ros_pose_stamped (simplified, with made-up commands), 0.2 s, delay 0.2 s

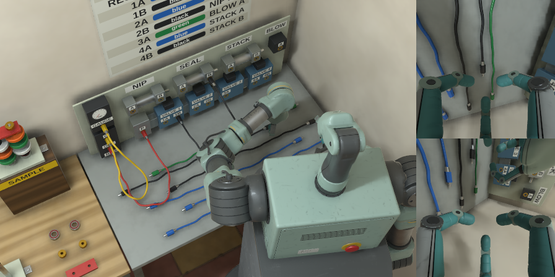R 466 -165 140, 87 24 -42, 47 -23 85, 42, tips 0 -29 133, 25 15 133, -25 14 132. L 539 -2 79, 28 0 -96, 62 77 18, 42, tips 0 29 133, 25 -15 133, -25 -14 132. Base. Camera -505 324 1761, 51 -5 -86, -11 -99 -1
right_pose: {position: {x: 0.4657, y: -0.1648, z: 0.1403}, orientation: {x: 0.622, y: 0.570, z: 0.476, w: 0.247}}
right_gripper: {position: 0.0418}
right_thumb: {thumb_x: 0.0000, thumb_y: -0.0292, thumb_z: 0.1330}
right_index: {index_x: 0.0247, index_y: 0.0146, index_z: 0.1328}
right_middle: {middle_x: -0.0249, middle_y: 0.0144, middle_z: 0.1321}
left_pose: {position: {x: 0.5385, y: -0.0021, z: 0.0788}, orientation: {x: 0.339, y: 0.930, z: 0.048, w: 0.133}}
left_gripper: {position: 0.0422}
left_thumb: {thumb_x: 0.0000, thumb_y: 0.0290, thumb_z: 0.1326}
left_index: {index_x: 0.0254, index_y: -0.0149, index_z: 0.1327}
left_middle: {middle_x: -0.0250, middle_y: -0.0144, middle_z: 0.1322}
base: {forward: 0.0000, left: 0.0000, turn_left: 0.000}

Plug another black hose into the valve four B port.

right_pose: {position: {x: 0.4657, y: -0.1649, z: 0.1403}, orientation: {x: 0.622, y: 0.570, z: 0.476, w: 0.247}}
right_gripper: {position: 0.0421}
right_thumb: {thumb_x: 0.0000, thumb_y: -0.0299, thumb_z: 0.1330}
right_index: {index_x: 0.0248, index_y: 0.0146, index_z: 0.1328}
right_middle: {middle_x: -0.0252, middle_y: 0.0151, middle_z: 0.1317}
left_pose: {position: {x: 0.5451, y: -0.0068, z: 0.0560}, orientation: {x: 0.495, y: 0.865, z: 0.052, w: 0.066}}
left_gripper: {position: 0.0421}
left_thumb: {thumb_x: 0.0000, thumb_y: 0.0291, thumb_z: 0.1324}
left_index: {index_x: 0.0253, index_y: -0.0148, index_z: 0.1328}
left_middle: {middle_x: -0.0255, middle_y: -0.0148, middle_z: 0.1324}
base: {forward: 0.0001, left: -0.0002, turn_left: 0.000}
